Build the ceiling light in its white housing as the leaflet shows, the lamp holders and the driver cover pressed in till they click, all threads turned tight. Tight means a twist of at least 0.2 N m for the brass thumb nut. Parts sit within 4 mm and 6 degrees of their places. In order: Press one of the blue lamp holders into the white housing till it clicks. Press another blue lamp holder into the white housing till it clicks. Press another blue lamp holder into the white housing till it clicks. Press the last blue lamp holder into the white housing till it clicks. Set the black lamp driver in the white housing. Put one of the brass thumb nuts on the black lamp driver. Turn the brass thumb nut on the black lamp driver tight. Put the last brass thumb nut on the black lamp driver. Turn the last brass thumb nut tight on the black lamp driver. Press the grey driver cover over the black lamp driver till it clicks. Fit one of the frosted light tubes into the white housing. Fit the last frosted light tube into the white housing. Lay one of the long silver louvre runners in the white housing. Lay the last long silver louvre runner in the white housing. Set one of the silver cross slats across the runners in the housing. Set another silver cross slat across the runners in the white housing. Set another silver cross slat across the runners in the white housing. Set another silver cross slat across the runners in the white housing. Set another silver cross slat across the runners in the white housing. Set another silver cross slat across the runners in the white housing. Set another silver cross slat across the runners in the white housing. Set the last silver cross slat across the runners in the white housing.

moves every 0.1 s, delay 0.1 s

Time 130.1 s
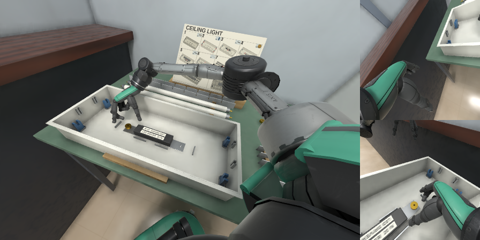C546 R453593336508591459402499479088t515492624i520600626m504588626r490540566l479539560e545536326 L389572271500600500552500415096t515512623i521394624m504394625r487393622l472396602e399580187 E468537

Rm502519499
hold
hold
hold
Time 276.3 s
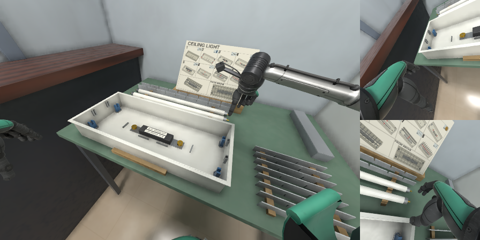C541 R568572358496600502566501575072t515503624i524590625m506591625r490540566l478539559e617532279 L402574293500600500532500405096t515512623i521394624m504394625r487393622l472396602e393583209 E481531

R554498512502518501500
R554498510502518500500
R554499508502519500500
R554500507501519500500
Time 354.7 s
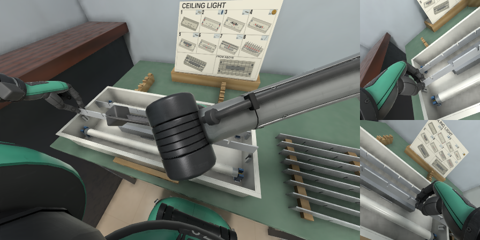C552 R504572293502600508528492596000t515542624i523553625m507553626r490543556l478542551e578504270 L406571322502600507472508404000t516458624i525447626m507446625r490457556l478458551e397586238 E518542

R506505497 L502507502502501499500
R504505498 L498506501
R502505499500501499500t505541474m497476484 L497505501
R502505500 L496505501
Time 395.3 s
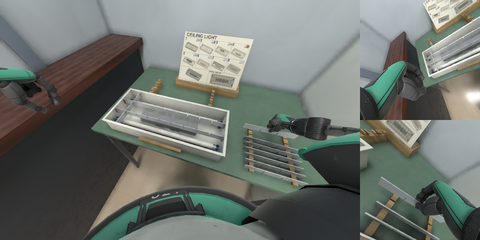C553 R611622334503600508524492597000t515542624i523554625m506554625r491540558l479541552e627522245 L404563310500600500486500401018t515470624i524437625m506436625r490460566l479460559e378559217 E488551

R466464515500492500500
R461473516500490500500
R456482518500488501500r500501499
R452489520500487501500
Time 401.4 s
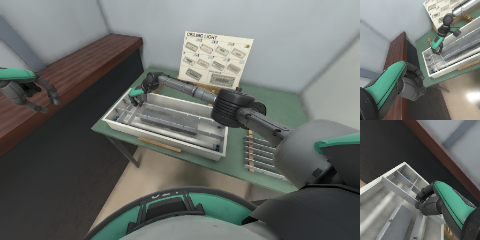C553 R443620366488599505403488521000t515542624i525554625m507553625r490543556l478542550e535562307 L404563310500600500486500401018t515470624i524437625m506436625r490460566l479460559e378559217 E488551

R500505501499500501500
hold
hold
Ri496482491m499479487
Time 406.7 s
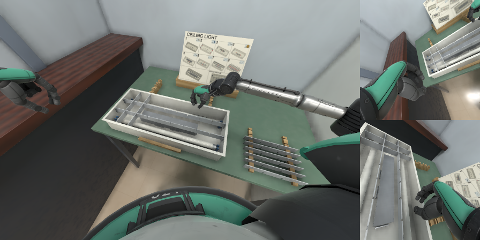C553 R528612359494600504440493580015t514532624i523562625m506562625r490540566l479539559e613551283 L404563310500600500486500401018t515470624i524437625m506436625r490460566l479460559e378559217 E488551

R554500485499515500500
R553501483499515500500
R553501482500515499500
R553502481500515499500
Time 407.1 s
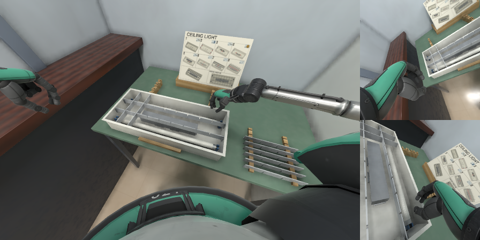C553 R551612353495600505458493591015t514532624i523562625m506562625r490540566l479539559e622540269 L404563310500600500486500401018t515470624i524437625m506436625r490460566l479460559e378559217 E488551

R553502481499516499500
R552503479499516499500
R551503478500516499500
R551504478500516499500e503474472
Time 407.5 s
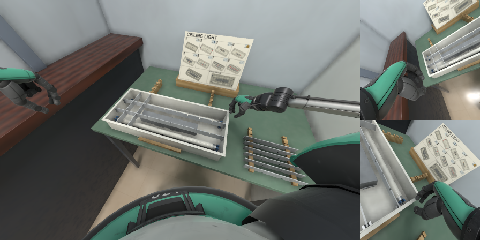C553 R573613345497600506480493598015t514532624i523562625m506562625r490540566l479539559e626526257 L404563310500600500486500401018t515470624i524437625m506436625r490460566l479460559e378559217 E488551

R551504477500516499500e501480472
R550504476500516499500
R549506474500516499500
R546511475500515499500
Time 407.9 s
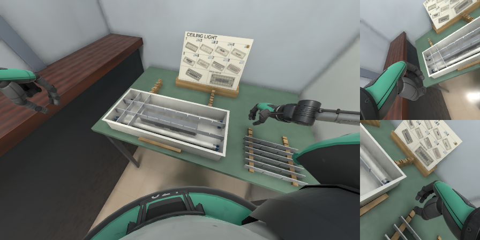C553 R594615335499600507503493600015t514532624i523562625m506562625r490540566l479539559e626518245 L404563310500600500486500401018t515470624i524437625m506436625r490460566l479460559e378559217 E488551

R543518476500514499500
R538527479500513499500
R532535481500511499500
R525538486500508499500
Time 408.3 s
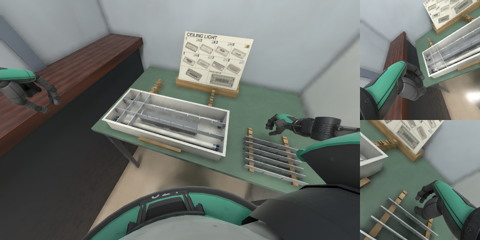C553 R612624326501600507523493597015t514532624i523562625m506562625r490540566l479539559e627521240 L404563310500600500486500401018t515470624i524437625m506436625r490460566l479460559e378559218 E488551

R518536490500506500500
R510529495500504500500
R504522498
R501514500
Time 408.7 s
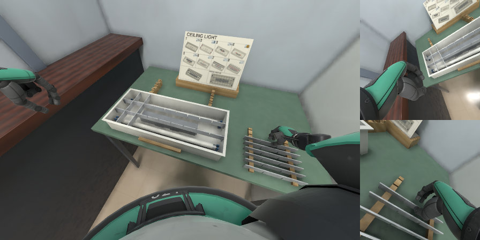C553 R618638322502600507530493595015t514532624i523562625m506562625r490540566l479539559e627527244 L404563310500600500486500401018t515470624i524437625m506436625r490460566l479460559e378559217 E488551

R500507501
R500503500
hold
hold
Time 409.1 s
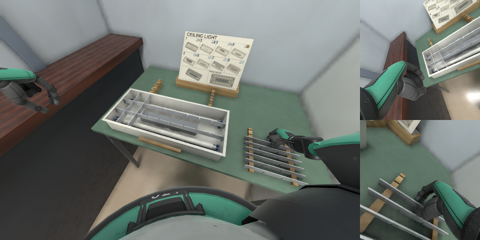C553 R618641322502600507530493595015t514532624i523562625m506562625r490540566l479539559e627529246 L404563310500600500486500401018t515470624i524437625m506436625r490460566l479460559e378559217 E488551

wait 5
Rt501505500i500495500m500496500
hold
Rt500505500i500495500m500495500
Rt500504500i500495500m500495500
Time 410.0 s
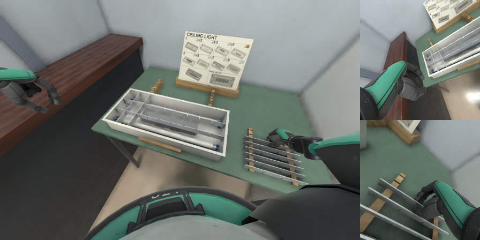C553 R618641322502600507530493595007t515536624i524558625m506558625r490540566l479539559e627529245 L404563310500600500486500401018t515470624i524437625m506436625r490460566l479460559e378559217 E488551

Rt500504500i500495500m500495500
Rt500504500i500494500m500495500
R500497500t501507498i499496499m500497499
R500492500t503523489i497489494m499491494r500500498l500501498
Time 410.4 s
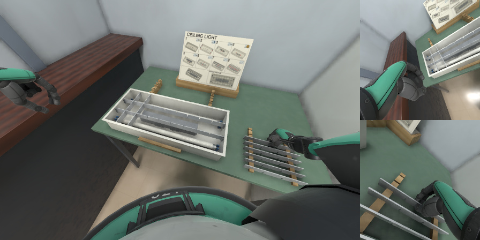C553 R618641322502600507530493595000t515538625i524553626m506553626r490540566l479539559e627528245 L404563310500600500486500401018t515470624i524437625m506436625r490460566l479460559e378559217 E488551

R498483501t505537478i495483490m499484489r500500497l500500497
R494471502500499500500t506540475i495480489m499481488
R489461504501497500500t506538477r500500497l501500498
R483456507501496500500r500500497l501501498
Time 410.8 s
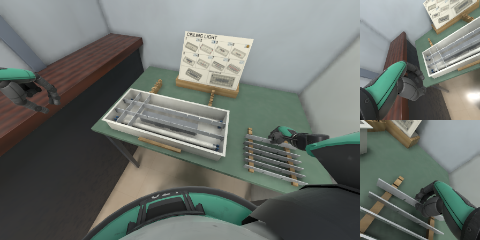C553 R617632323502600507530492595000t515541623i525552625m505553624r491540563l479539556e627522240 L404563310500600500486500401018t515470624i524437625m506436625r490460566l479460559e378559217 E488551

R476459511500494500500l501501498
R467467515500491500500r500500497l500500498
R460478518500489500500
R454486521500487500500r499501497l500500498
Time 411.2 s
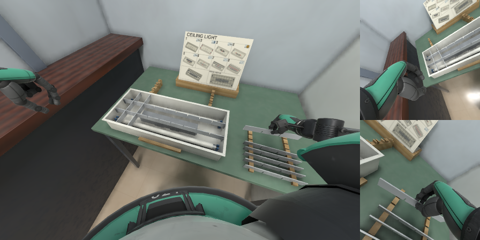C553 R605616328502600508519491598000t515541623i524552625m505553625r491540559l479540554e626516240 L404563310500600500486500401018t515470624i524437625m506436625r490460566l479460559e378559218 E488551

R450491522500486501500e503514520
R449493522500485501500
R449493521500485500500m499481488r500501499l500501499
R448494520500484500500
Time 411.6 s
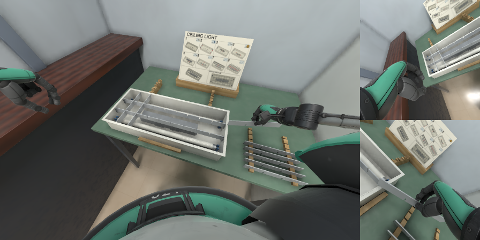C553 R584613336500600508499492600000t515541623i524553625m505553625r490541557l479540552e627523250 L404563310500600500486500401018t515470624i524437625m506436625r490460566l479460559e378559217 E488551

R448494520500484500500
R448494520500484501500i494480489r500501499l500501499
R448495519500483501500
R447495518500483500500
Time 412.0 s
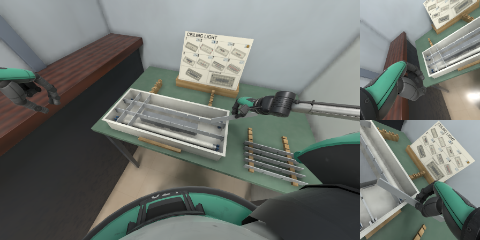C553 R563610344498600507476492597000t515541623i524552625m507553624r490542556l478541551e625534263 L404563310500600500486500401018t515470624i524437625m506436625r490460566l479460559e378559217 E488551

R447496517500483500500
R446497516500483501500
R446497516501483501500
R446497514501484500500e476522535
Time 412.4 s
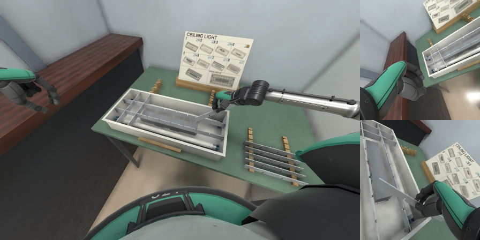C553 R540609351496600506453493588000t515541623i525552625m507553624r490542556l478542551e618546277 L404563310500600500486500401018t515470624i524437625m506436625r490460566l479460559e378559217 E488551

R446498513501484500500e473519535
R446499512500484500500e470517534
R446500511500484501500
R445499510500484501500
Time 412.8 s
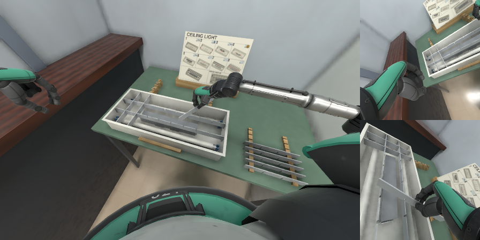C553 R517609357495600505434493574000t515541623i525552625m507553624r490542556l478542551e605554292 L404563310500600500486500401018t515470624i524437625m506436625r490460566l479460559e378559217 E488551

R445501509501484501500
R445502507501485500500
R445502506501485500500
R445502505500485501500e454505523
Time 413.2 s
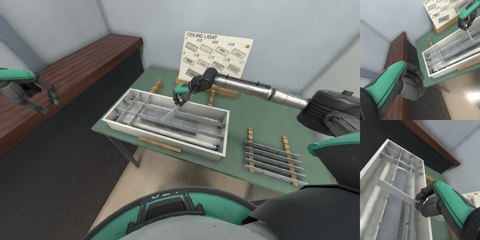C553 R494609360494600504418493557000t515541623i525552625m507553624r490542556l478542551e587559303 L404563310500600500486500401018t515470624i524437625m506436625r490460566l479460559e378559217 E488551

R445503505500486501500e453503520
R445504503501487500500
R449506501501488500500
R457509501501489501500
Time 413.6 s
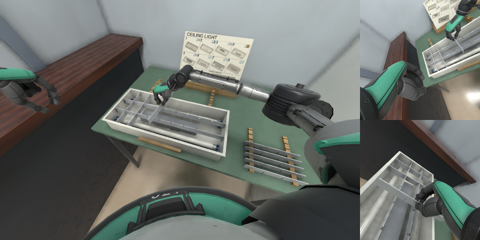C553 R471611361494600503408493539000t515541623i525552625m507553624r490542556l478542551e566560310 L404563310500600500486500401018t515470624i524437625m506436625r490460566l479460559e378559217 E488551

R470511500501492501500
R484510500
R494507500500499501500
hold
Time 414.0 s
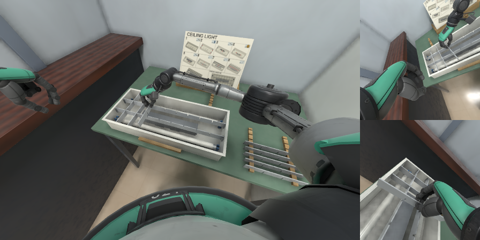C553 R460615361493600502405493530000t515541623i525552625m507553624r490542556l478542551e557562310 L404563310500600500486500401018t515470624i524437625m506436625r490460566l479460559e378559217 E488551

hold
hold
hold
hold
hold
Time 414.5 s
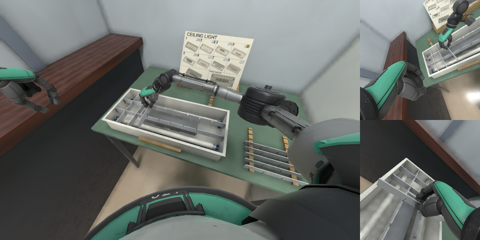C553 R459615361492600502405492530000t515541623i525552625m507553624r490542556l478542551e557562310 L404563310500600500486500401018t515470624i524437625m506436625r490460566l479460559e378559217 E488551

hold
R501500501
hold
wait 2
R500500500502501500500
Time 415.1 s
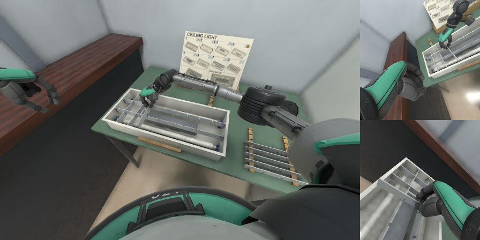C553 R459616361492600502405492530000t515541623i525552625m507553624r490542556l478542551e557562310 L404563310500600500486500401018t515470624i524437625m506436625r490460566l479460559e378559217 E488551

R501500500504502501500
R501500500505502502500
R501500500505502503500
R501502500
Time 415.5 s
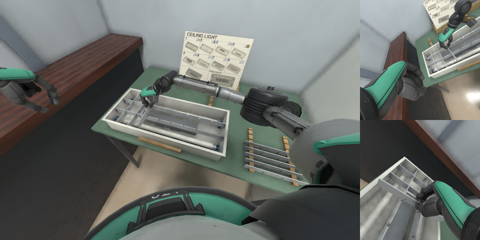C553 R459616362490599509406488532000t515541623i525552625m507553624r490542556l478542551e560563309 L404563310500600500486500401018t515470624i524437625m506436625r490460566l479460559e378559217 E488551

R501504500
R499504500
R499503499
R499502498
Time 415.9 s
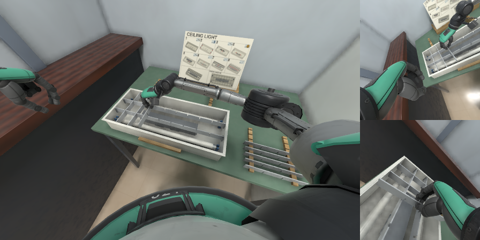C553 R460617362489599509406487532000t515541623i525552625m507553624r490542556l478542551e560564309 L404563310500600500486500401018t515470624i524437625m506436625r490460566l479460559e378559217 E488551

R500502498
R500502498
R500503499
R500505500499500500500
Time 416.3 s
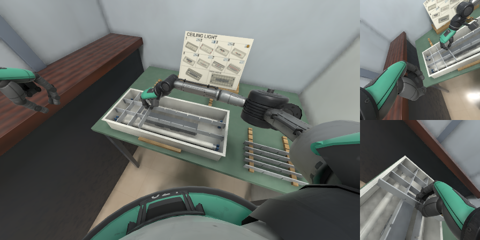C553 R459619361489599509406487532000t515541623i525552625m507553624r490542556l478542551e560564309 L404563310500600500486500401018t515470624i524437625m506436625r490460566l479460559e378559217 E488551

R500506501497500501500
R501505501t507537477i494479489r499501500
R501504501
hold
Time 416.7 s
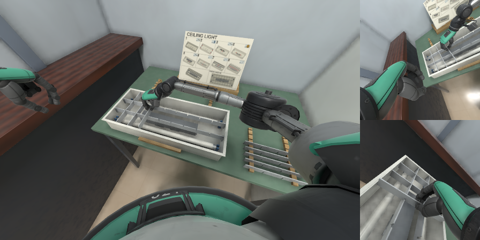C553 R459621362488599507406487533000t516542623i523553625m507553624r490543556l478542551e559566308 L404563310500600500486500401018t515470624i524437625m506436625r490460566l479460559e378559217 E488551

R500501501
hold
hold
hold
R501500501499499501500
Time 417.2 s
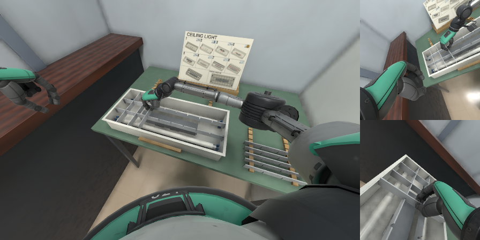C553 R459621362488599507406487532000t516542623i523553625m507553624r489543556l478542551e559566308 L404563310500600500486500401018t515470624i524437625m506436625r490460566l479460559e378559218 E488551

R501500501498497502500
R500502501
R500505500
R500507500
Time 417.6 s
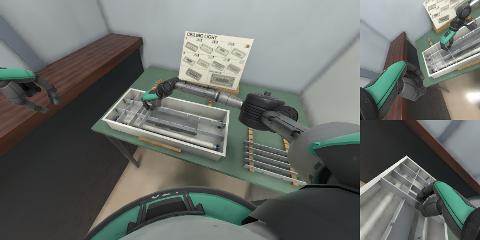C553 R459622362487599505406486530000t516542623i523553625m507553624r489543556l478542551e558566308 L404563310500600500486500401018t515470624i524437625m506436625r490460566l479460559e378559218 E488551

R500508500e498500500
R500507500
R500505500t506536478m498480487
R501505500
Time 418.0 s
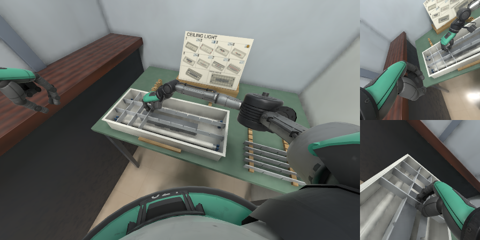C553 R459625362487599505406486530000t516542623i523553625m507553624r489543556l478542551e557567308 L404563310500600500486500401018t515470624i524437625m506436625r490460566l479460559e378559217 E488551

R501504500
hold
hold
Rt504528486i497483492m499485491
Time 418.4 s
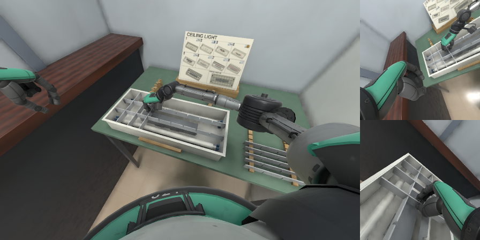C553 R459626362487599505406486530000t515542623i523553625m506553624r489543556l478542551e557567307 L404563310500600500486500401018t515470624i524437625m506436625r490460566l479460559e378559217 E488551

Rt501510496i499494497m500495497
Rt500499500i501500500m499500500
Rt500499500i503501500m499501500
Rt500498500i501502500m500501500
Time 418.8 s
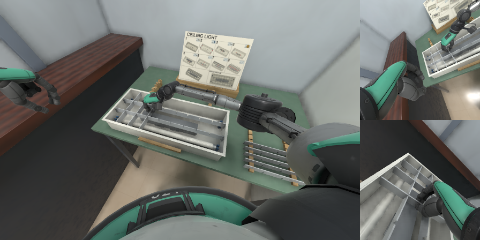C553 R460626362487599505406486530000t516539623i522555625m505555625r489543556l478542551e557567307 L404563310500600500486500401018t515470624i524437625m506436625r490460566l479460559e378559217 E488551

Rt500498500i501502500m500502500
Rt500495500i501506500m500506500r500499501l500499501
Rt500494500m500507500r500500503
Rt500495501m501504500r500499504l501498505
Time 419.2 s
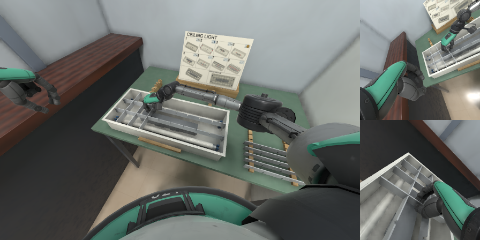C553 R460626362487599505406486530010t515535623i523560625m506560625r490542557l478541552e557567307 L404563310500600500486500401018t515470624i524437625m506436625r490460566l479460559e378559217 E488551

Rr500498507l501499504
Rl501498504
Rr500499504l501500504
hold
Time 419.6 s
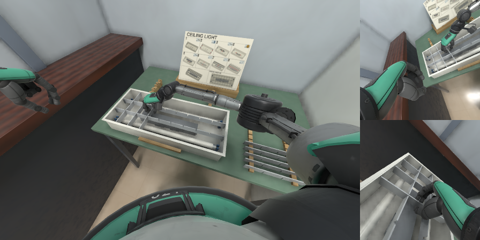C553 R460626362487599505406486530014t515532624i523561625m507561625r490540564l479539557e557567307 L404563310500600500486500401018t515470624i524437625m506436625r490460566l479460559e378559217 E488551

R499498500r500500502l500500502
R500495500l500500501
R502489499500499500500l500500501
R506484498500498500500
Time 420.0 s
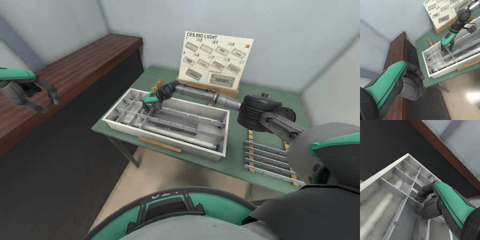C553 R460624362487599505406486530014t515532624i523561625m507561625r490540566l478539559e558567308 L404563310500600500486500401018t515470624i524437625m506436625r490460566l479460559e378559217 E488551

R515480493499494499500
R526479488499490499500
R538482484499487499500
R546487481499484498500
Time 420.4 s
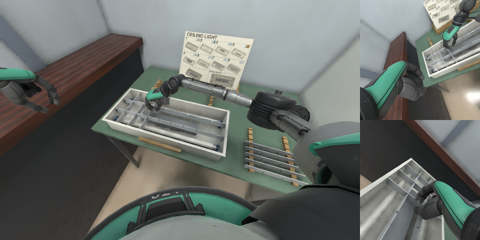C553 R470616357488599503402487518014t515532624i523562625m507561625r490540566l478539560e569564307 L404563310500600500486500401018t515470624i524437625m506436625r490460566l479460559e378559217 E488551

R550491478499482498500
R550494477498482499500e538493488
R550495476498482499500
R550495476499483499500
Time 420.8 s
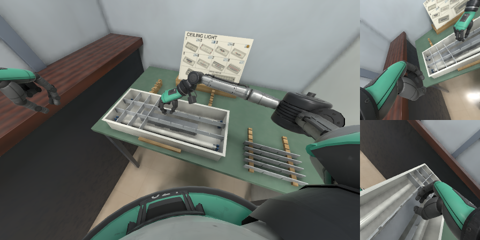C553 R490614348489599500401489493014t515532624i523562625m507561625r490540566l478539560e585562302 L404564310500600500486500401018t515470624i524437625m506436625r490460566l479460559e378559217 E488551

R550496475499483499500
R550496476499483499500
R550498475499483499500
R550498475499484499500
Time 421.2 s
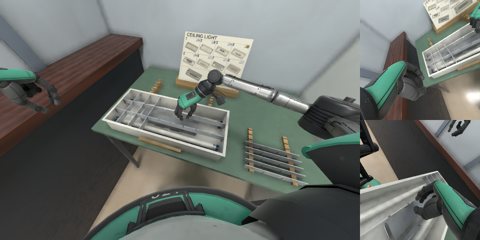C553 R511612338491600498405491470014t515532624i523562625m507561625r490540566l478539560e599559295 L404564310500600500486500401018t515470624i524437625m506436625r490460566l479460559e378559217 E488551

R549498475499484499500
R549499474499484499500
R549500474499485499500
R550500473499485499500
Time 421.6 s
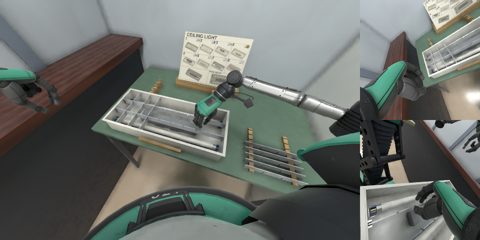C553 R532612328493600496414492450014t515532624i523562625m507561625r490540566l478539560e610554285 L404564310500600500486500401018t515470624i524437625m506436625r490460566l479460559e378559217 E488551

R549501473499485500500
R549501474499485500500
R549502473499486500500
R549502472499486500500
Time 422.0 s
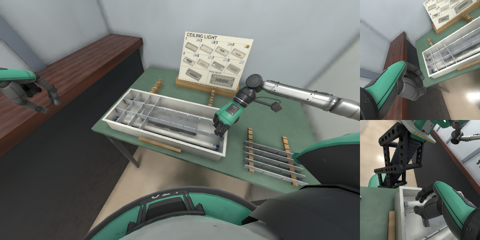C553 R552612317494600495426492433014t515532624i523562625m507561625r490540566l478539560e619546275 L404564310500600500486500401018t515470624i524437625m506436625r490460566l479460559e378559217 E488551

R549503472499486499500
R549503472499486499500
R548504472499486500500
R548504472500486500500
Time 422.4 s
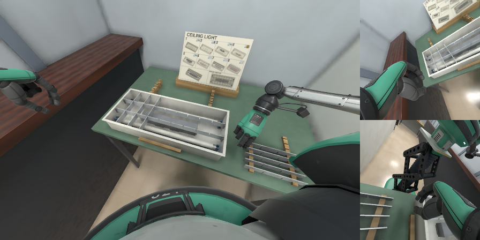C553 R572614305495600494441492420014t515532624i523562625m507561625r490540566l478539560e624536265 L404564310500600500486500401018t515470624i524437625m506436625r490460566l479460559e378559217 E488551

R548505472500487500500
R548506471499487500500e505480478
R545509472499487500500
R542513474500488500500
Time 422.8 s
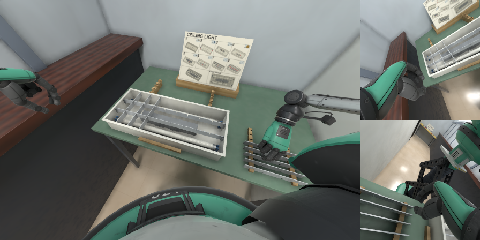C553 R592616294496600493457492410014t515532624i523562625m507561625r490540566l478539560e626527257 L404563310500600500486500401018t515470624i524437625m506436625r490460566l479460559e378559217 E488551

R537521476500490499500
R530527481500492499500
R521524487500494499500
R513517492500496500500
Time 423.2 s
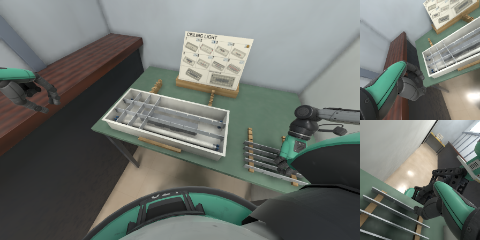C553 R605626286497600493468492406014t515532624i523562625m507561625r490540566l478539560e626525255 L404563310500600500486500401018t515470624i524437625m506436625r490460566l479460559e378559217 E488551

R506508496
hold
R500500500500500499500
hold
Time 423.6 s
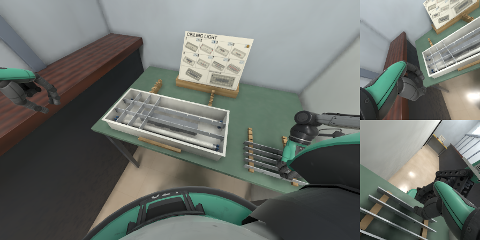C553 R606628285498600493469492405014t515532624i523562625m507561625r490540566l478539560e626526256 L404563310500600500486500401018t515470624i524437625m506436625r490460566l479460559e378559217 E488551

hold
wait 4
R499499499
hold
R500500500
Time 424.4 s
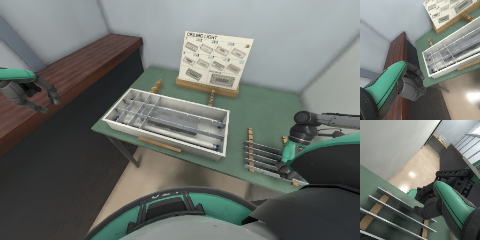C553 R606628285498600493469493405014t515532624i523562625m507561625r490540566l478539560e626526256 L404563310500600500486500401018t515470624i524437625m506436625r490460566l479460559e378559217 E488551

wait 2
R500503500
R500506499
R500512498
R500516498
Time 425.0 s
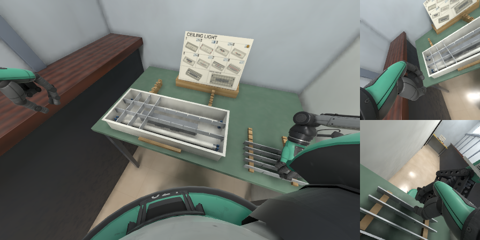C553 R606630284498600493469492405014t515532624i523562625m507561625r490540566l478539560e626527257 L404563310500600500486500401018t515470624i524437625m506436625r490460566l479460559e378559217 E488551

R499519498500499500500
R500519498
R500516499
R500512499
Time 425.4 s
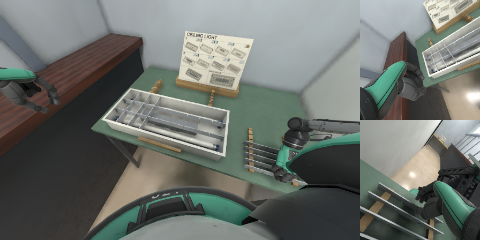C553 R606638284498600492470492405014t515532624i523562625m507561625r490540566l478539560e626532259 L404563310500600500486500401018t515470624i524437625m506436625r490460566l479460559e378559217 E488551

R499508499
R499505499
R500502500
hold
